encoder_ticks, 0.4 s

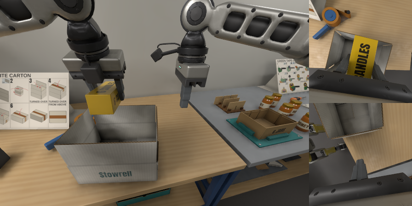R joints 115 28 -88 93 113 -102 -24, 421 -91 254, 0 0 -100, 100 3 0, 0. L joints 121 37 -87 108 103 -98 74, 418 124 281, 31 2 -95, 4 -100 0, 55. Torso joints 345. Base. Camera 131 -1 423, 86 -1 -50, -1 -100 0
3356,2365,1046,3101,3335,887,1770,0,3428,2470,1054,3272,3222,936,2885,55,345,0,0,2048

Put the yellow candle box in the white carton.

3356,2365,1046,3101,3335,887,1770,0,3387,2478,1038,3294,3197,962,2889,50,345,0,0,2048
